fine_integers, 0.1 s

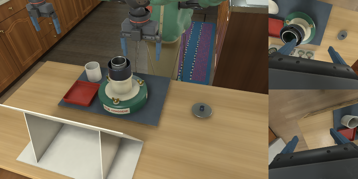R 653 -387 224, 0 0 -100, 0 100 0, 110. L 780 125 251, 0 0 -100, 0 100 0, 110. Camera 1367 336 663, -67 -29 -68, -34 94 -6
65276,-38700,22420,0,-31392,-9,11000,78009,12491,25114,55,-31382,-34,11000

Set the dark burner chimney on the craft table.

65294,-38717,22405,-1,-31405,-1,11000,78479,6962,24670,40,-31409,19,11000
